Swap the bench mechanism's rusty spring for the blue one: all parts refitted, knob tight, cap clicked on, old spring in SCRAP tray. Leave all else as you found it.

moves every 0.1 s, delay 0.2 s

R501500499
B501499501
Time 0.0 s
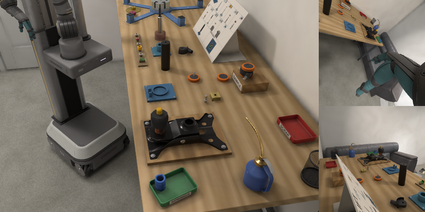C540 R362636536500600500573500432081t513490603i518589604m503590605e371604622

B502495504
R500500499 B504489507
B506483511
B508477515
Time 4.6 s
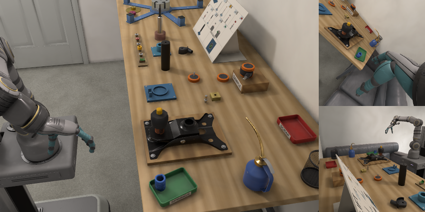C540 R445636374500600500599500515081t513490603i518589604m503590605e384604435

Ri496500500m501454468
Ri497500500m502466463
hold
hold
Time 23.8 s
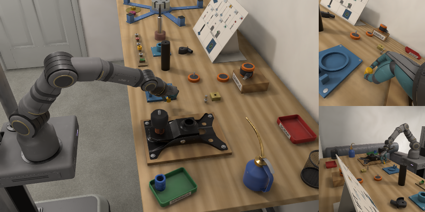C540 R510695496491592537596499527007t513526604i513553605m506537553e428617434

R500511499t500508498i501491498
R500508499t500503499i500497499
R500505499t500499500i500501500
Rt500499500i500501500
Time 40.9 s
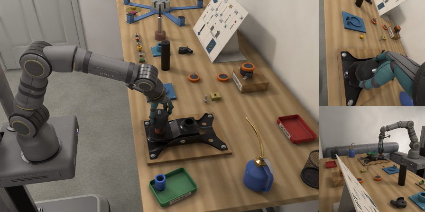C540 R500674445487598483560521577059t514505605i520577607m505576605e414609436

R500500500500427500500t498511500m500492500
R499500500500428500500t499504500m500497500
R499500500500430501500t500499500i500501500m500501500
R499500500500442501500t500499500
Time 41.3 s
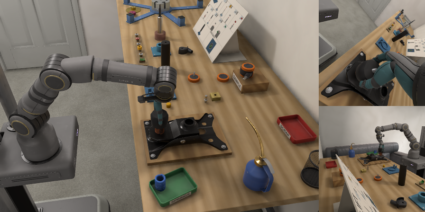C540 R500674445506598480477521595059t514505605i520577607m505576605e427617431

R500500500499459501500t500498500i500502500m500502500
R500500500499486500500t499498500i500503500m500502500
R500499500500512500500t499494500i500505499m500506500
R500499500500539500500t499493500i500505499m500505500
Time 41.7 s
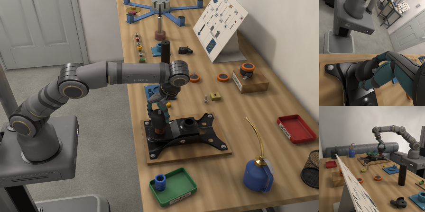C540 R500674446516598487424520561064t514502605i520580607m505578605e437626432

R501499500500558500500t499495500
R502499500500568500500
R502499500500571500500i500500499
R502499499500571500500i500498500
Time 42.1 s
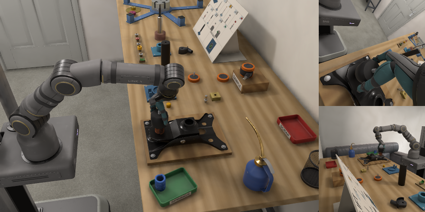C540 R500674446508598481462521590076t513496605i520585606m505583605e433622431

R502499499500571500500
R502499499500571499500
R501500498500571499500
R501500498500571499500
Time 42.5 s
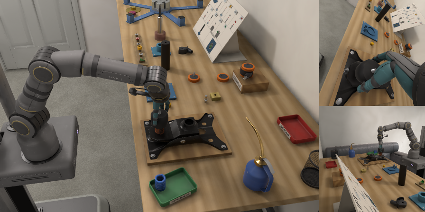C540 R500674445489598481546522586075t513495605i520583606m505583605e420612433

R501499498500571500500
R501499499500571499500
R501499499500571499500
R501499499500572499500
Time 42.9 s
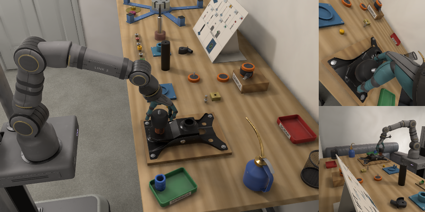C540 R500674445478598496596522518075t513495605i520583606m505583605e409607439

R501499498500572499500
R500500498499572500500
R500500498499572500500
R499500498499572500500
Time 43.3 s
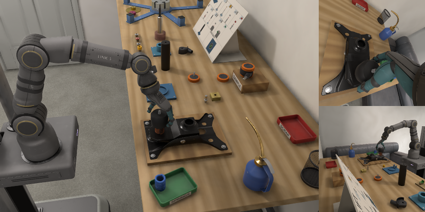C540 R500674445484598514574522437075t513495605i520583606m505583605e409607443

R499500499499572500500
R498500500499571500500
R498500500499570500500t500503500i500499500m500497500e535525507
R499500501500563500500t500505500i500496500m500495500
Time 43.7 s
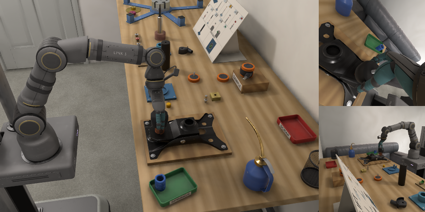C540 R500674445501598521496521402075t513495605i520583606m505583605e420612448

R499500500500553500500m500495500
R499500500500534500500t500504500i500497500m500495501
Rt500504500i500497499m500495500
Rt500504500m500495500
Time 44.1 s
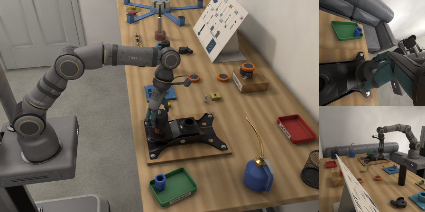C540 R500674445515598515431521431066t513500605i520579606m505578605e431621450

Rt500504500i500496500m500495500
Rt500499500i500494500m500501500
R501500499500497500500m500501500
R501500499500483500500t500504500i500499500m500498499
R501500499500466500500t500512500i500497500m500494499
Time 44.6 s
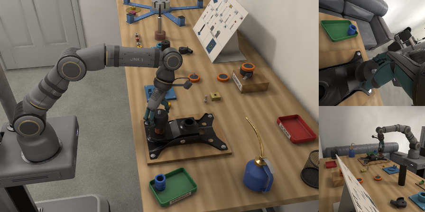C540 R500674445516598513425521437060t513503605i520575605m505575605e433622450

R501499499500448500500t501518499i500493500m500492499
R502499499500437500500t500518499i500492500m500491499
R502499499500431500500t500518499i500490500m500490499
R502499499500429500500
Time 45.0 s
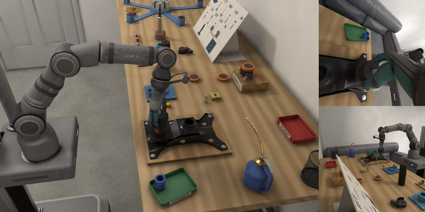C540 R500674445508598519461521410057t513505604i520574605m505575605e428618450

R502499499501428500500
R502499500501428500500i499491500
R501500500501429500500
R501500500501429500500
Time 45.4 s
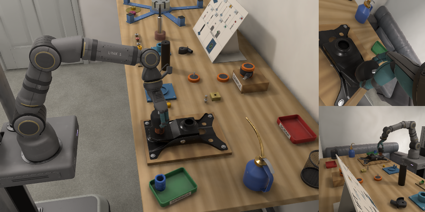C540 R500674446490598518545521413056t513505604i520573605m505574605e416610446

R501500500501429500500
R501500500501429500500
R500500500501429500500
R500500500501429500500
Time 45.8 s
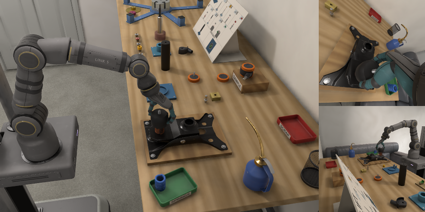C540 R500674446479598503596521481056t514505605i520574605m505574605e408607441

R500500500501429501500
R500500500501429501500
R500500500501428501500
R499500500501428501500t497517499
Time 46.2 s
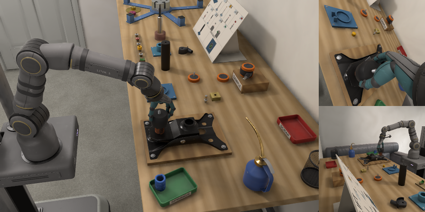C540 R500674446484598485575521562056t514505605i520574605m505574605e411608437

R499500499501428501500
R499500499501429502500t498513499i499493500m500493499
R499500499500429502500t500504500i500498500m500498500
R499500498500431501500t501499500i500501500m500501500
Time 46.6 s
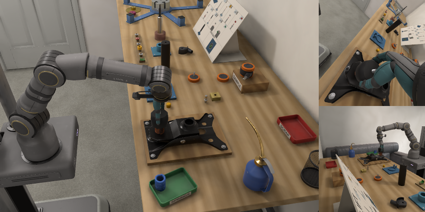C540 R500674446502598479498521598056t514505605i520574605m505574605e423615432

R499500498500442501500t500499500i500501500m500501500
R500500499500459501500t500498500i500501500m500501500
R500500499500487501500t499497500i500502500m500502500
R500499500500513501500t499494500i500505500m500505500
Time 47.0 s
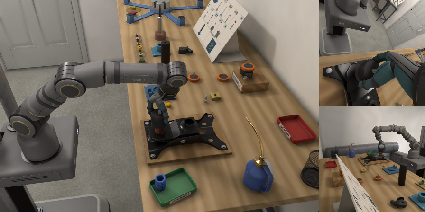C540 R500674446516598486429521567060t515504604i520576605m505576605e435624431

R500499499499539500500t499493500i500507500m500508500
R501499501499557500500t499495500i500505500m500505500
R502499500500568500500i500502500
R502499500501571500500t499499500
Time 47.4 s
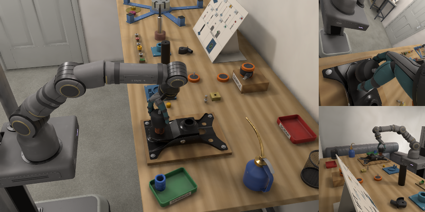C540 R500674445512598483444521580073t514497605i520583605m505583605e435624431

R502499499501572500500i500499500
R501499499500571500500
R502499499500571500500
R502499499500571499500
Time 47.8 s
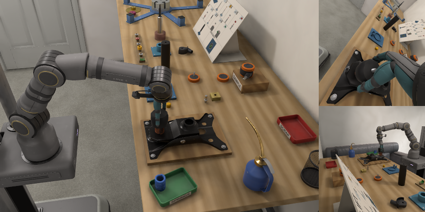C540 R500674445494598480526521594075t513495604i520583605m505584605e423614432

R502500498500571499500
R501499498500571499500
R501499498500571499500
R501499499500571499500
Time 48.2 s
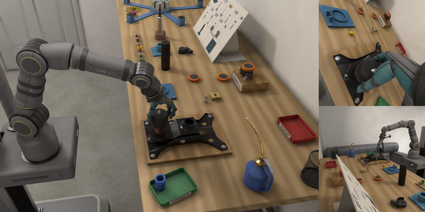C540 R500674445480598491590522538075t513495604i520583605m505584605e411608437

R501500499500571499500
R500500498500572500500
R500500498500572500500
R500499498499572500500
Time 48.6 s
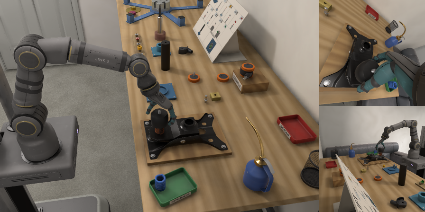C540 R500674445481598510587522455075t513495604i520583605m505584605e408607442

R499499499499572500500
R499500499499572500500
R498500500499572500500
R498500500499570500500t500503500i500496500m500497500
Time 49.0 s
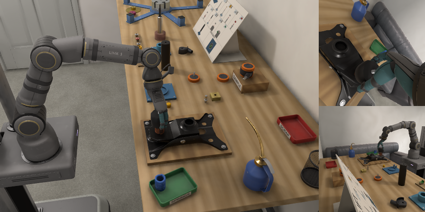C540 R500673445496598521518522404075t513495604i520583605m505584605e416610447

R498500501500563500500t500505500i500494500m500494500
R499500500500553500500t500505500i500494500
R500500500500533501500t500504500i500494500m501494500
R500500499500516501500t500505500i500494500m501495500
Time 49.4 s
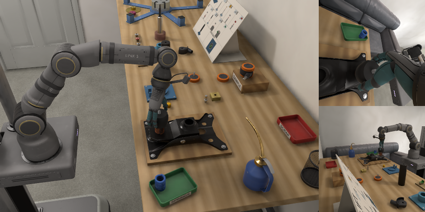C540 R500674445513598517441521422067t513499605i520578605m505579605e428619451

R500500500500504500500i500494500m500495500
Rt500505500i500499500m500500501
R500500500t500505500i499497500m500497500
Rt500511500i499493500m500494499
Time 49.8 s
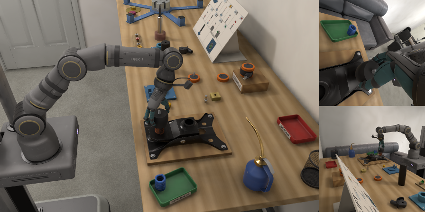C540 R500674445516598513425521437060t513502605i520574605m506575605e433622451

R500500499500497500500t500516500i499490500m500491499
R500500499500483500500
R501500499500466500500t500518499i499489500m500491499e485486496
R501500499501448500500m500491499
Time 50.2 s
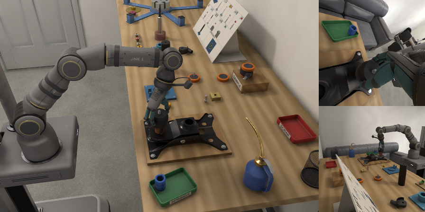C540 R500674445515598514427520435057t513504605i520573605m505574605e433622451

R502500499501437500500
R502499499500431500500
R502500499500429500500
R501500500501428500500
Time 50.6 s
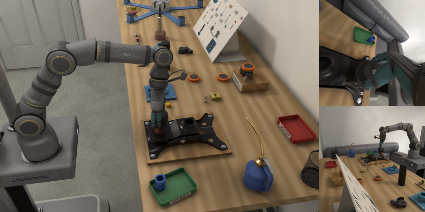C540 R500674445503598521481521404057t514504605i520573605m505574605e425616449

R501500500501428500500
R501500500501429500500
R501500500501429500500
R501500500501429500500
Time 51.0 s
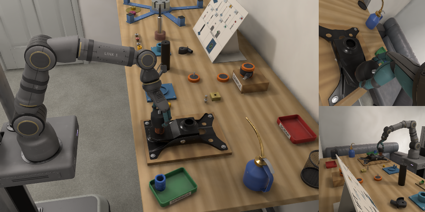C540 R500674446486598515563521426057t514504605i520573605m505574605e413609445

R500500500501429500500t498517499
R500500500501429500500
R500500500501429501500
R500500499501429501500
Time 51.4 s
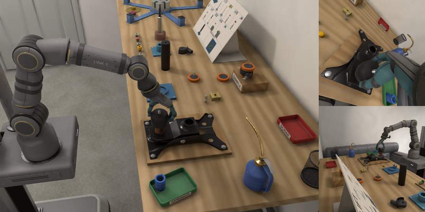C540 R500674446479598498598521502057t514505605i521573605m505574605e408607440

R500500499502428501500
R500500499502428501500
R500500499501428501500
R500500499500429501500
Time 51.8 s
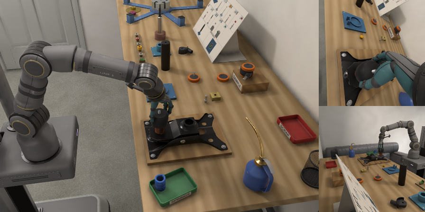C540 R500674446486598484568521570057t514504605i521573605m505574605e414609435

R500500499500429501500t498513500i499492500m500493500
R500500498500429501500t499504500i500497500m500498500
R500501498500431501500t500499500i500501500m500501500
R500501498500443501500t500499500i500501500m500501500
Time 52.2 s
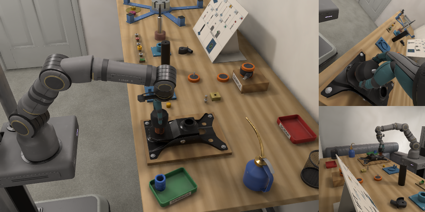C540 R500673446506598480476521595057t514504605i521574605m506574605e427617431

R500500499500459501500t499498500i500501500m500501500
R500500499499487501500t499497500i500501500m500502500
R500499500499513500500t499494500i500506500m500505500
R500499500499539500500t499493500i499508500m500508500
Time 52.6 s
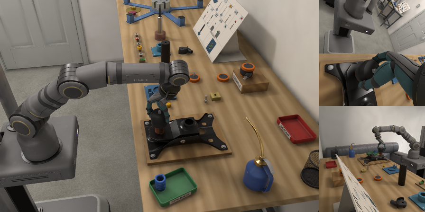C540 R500674446516598488423520561062t514502605i521576605m505577605e437626432

R501499500500557500500t499496500i499506500m500505500
R502499500500568500500i499502500
R502499500501571500500i500499500
R502499500501571500500i500499500
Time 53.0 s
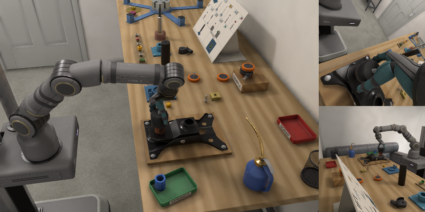C540 R500674445510598481452521585076t513495605i520584605m505583605e433622431

R502499499500571500500
R502499499500571500500
R502499498500571499500
R501500498500571499500
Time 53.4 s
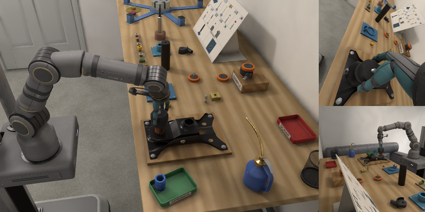C540 R500674445489598481546522586075t513496605i520583605m505583605e420612433

R501500498500571499500
R501499499500571499500
R501499499500571500500
R501499498500572500500
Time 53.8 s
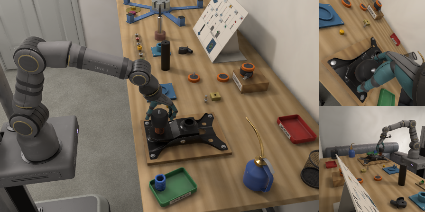C540 R500674445479598496596522518075t513496605i520583605m505583605e409607438

R500500498500572500500
R500500498499572499500
R500499498499572499500
R499499498499572500500
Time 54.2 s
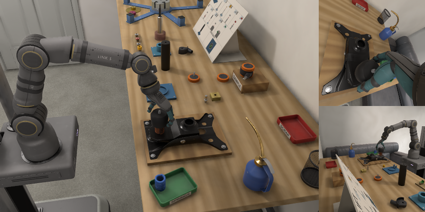C540 R500673445483598515574522437075t513496605i520583605m505584605e409607443

R499500499499572500500
R498500500499571500500
R498501501499570500500t500502500i500497500m500497500
R499500501500563501500t500505500i500495500m500495500
